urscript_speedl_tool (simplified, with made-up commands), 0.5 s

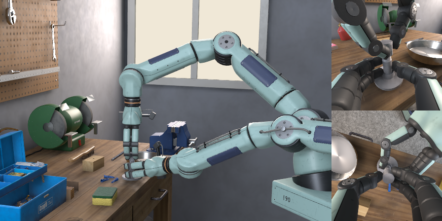R -116 478 1884, 0 100 0, -4 0 -100, 16, tips 0 -19 177, 15 20 177, -15 20 178. L -111 535 1875, -72 26 65, 67 -1 74, 15, tips 0 21 177, 15 -16 177, -15 -19 177. Camera 573, 0 17 99, 100 -2 0

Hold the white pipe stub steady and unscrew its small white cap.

right: speedl(in_tool([-0.003, 0.001, 0.000, 0.00, 0.00, -1.51]), a=5)
right: rq_move(252)
right: set_thumb([0.000, -0.012, 0.004])
right: set_index([0.000, 0.005, 0.001])
right: set_middle([0.000, 0.009, 0.004])
left: speedl(in_tool([0.000, 0.000, 0.000, 0.00, 0.00, 0.00]), a=5)
left: rq_move(254)
left: set_thumb([0.000, 0.000, 0.000])
left: set_index([0.000, 0.000, 0.000])
left: set_middle([0.000, 0.000, 0.000])
